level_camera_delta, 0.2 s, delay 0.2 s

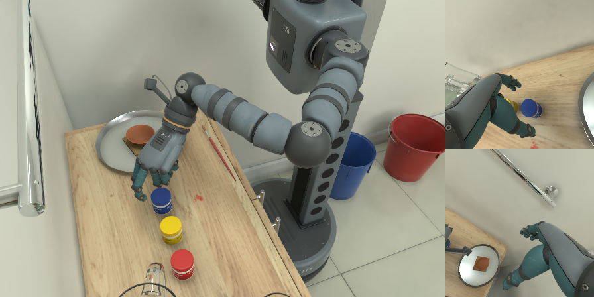R -186 295 759, 0 100 0, -94 0 -35, 96, tips 15 -12 123, 21 106 124, 4 106 125, -13 107 122, -28 104 102. L -136 658 549, 0 100 0, 63 0 77, 88, tips 15 5 124, 24 -98 125, 6 -98 125, -10 -40 65, -22 -39 60. Camera 1554, 1 71 70, 100 -1 0

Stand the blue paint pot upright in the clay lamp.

R499501501500500500500 L503512491499500500501t500500500i500500500m500500500r500500500l500500500
